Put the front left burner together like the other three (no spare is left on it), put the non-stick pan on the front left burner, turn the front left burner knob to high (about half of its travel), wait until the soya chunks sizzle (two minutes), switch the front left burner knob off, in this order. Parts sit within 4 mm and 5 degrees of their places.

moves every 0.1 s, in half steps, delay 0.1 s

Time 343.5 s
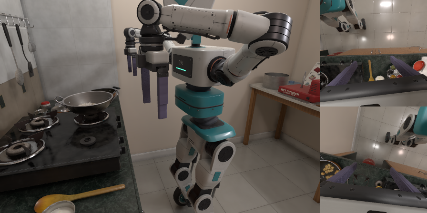C521 R447567577500600500537500407128e505511623 L490557385500600500537500407128e562504372

hold
L503506490500498500500
L504516471500494502500
L511524452502488502500
L521528436503482504500
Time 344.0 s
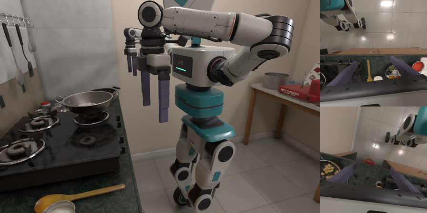C521 R447567577500600500537500407128e505511623 L490559381499600500540501408128e564506372

L535524436503478504500
L553514444503476504500
L553504458503480504500
L542500472501484504500
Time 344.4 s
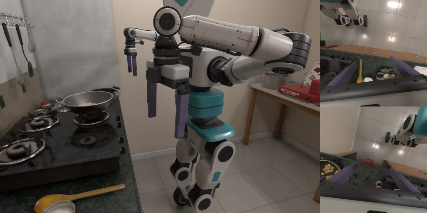C521 R447567577500600500537500407128e505511623 L499563368496600503554504416128e573515368

L524500484
L509500495500496500500
hold
hold
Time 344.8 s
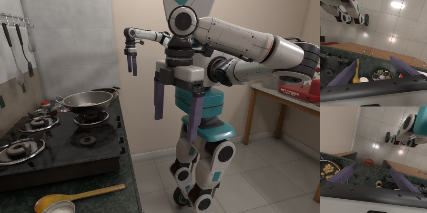C521 R447567577500600500537500407128e505511623 L504563365494600503559506419128e579520367

B500500499
B500500494
B500500486
B500500476
R500500502 L498500502 B500500466
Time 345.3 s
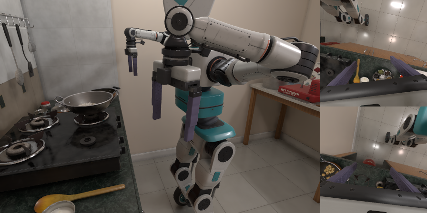C521 R448567579500600500535500406128e507511624 L501563366494600503558506418128e576520367

B500500457
L498500502500502500500 B500500449
B500500442
R502500502 B500500435
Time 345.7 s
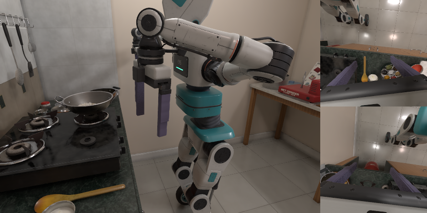C521 R459567592500600500523500403128e523511629 L484563374495600504547506412128e559520365

B500500430
B500500426
B500500423
L498500500 B500500420
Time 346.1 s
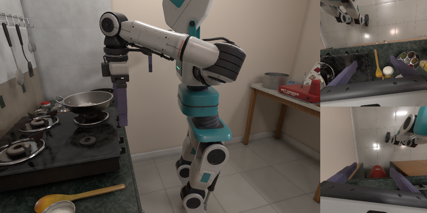C521 R480567610500600500503500400128e551511633 L459563392496600505527505404128e530519368

B500500419
B500500420
B500500422
B500500424
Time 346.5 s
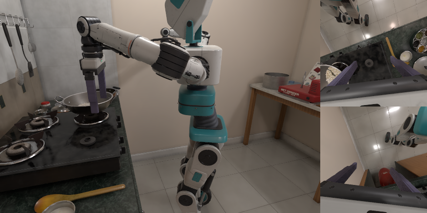C521 R505567624500600500481500402128e583511631 L438563415497600505506505400128e498519378

B500500428
B500500433
B500500439
B500500446
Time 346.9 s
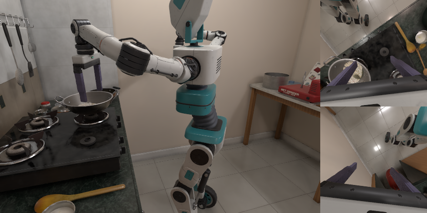C521 R537567633500600500458500409128e610511622 L420563447499600506481505402128e473519394

L502500498 B500500454
R498500500 B500500463
B500500472
B500500482
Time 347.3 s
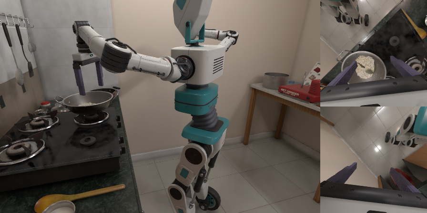C521 R556567634500600500445500417128e627511613 L414563467499600506467505406128e458519407

L500500498 B500500491
R498500498 B503500495
L500500498 B512500492
B523500485
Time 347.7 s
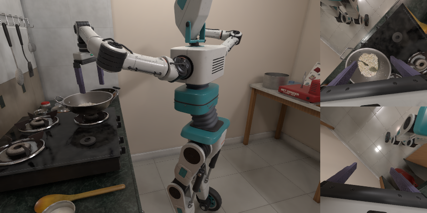C521 R560567634500600500442500419128e630511610 L413563472499600506463506407128e454520411

B534499478
R499502504 L497502505 B543499471
B551498465
B557498461
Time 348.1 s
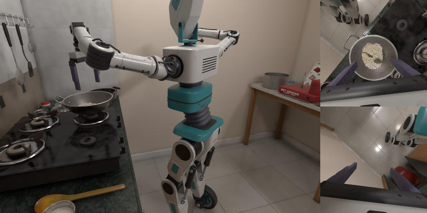C521 R558567642500600500437500422128e626511614 L400563490500600506458506410128e438520425

R500502502 B562498458
B565498455
B567497454
B566497455
